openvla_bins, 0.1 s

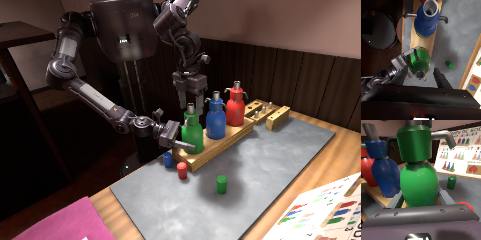R 52 75 781, 96 24 -15, -26 53 -81, 78. L 37 -41 709, 9 84 53, 67 35 -66, 68. Base. Camera 585, -8 -84 -53

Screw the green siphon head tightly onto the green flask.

128 128 128 128 128 128 144 129 132 131 128 128 128 157 128 128 128
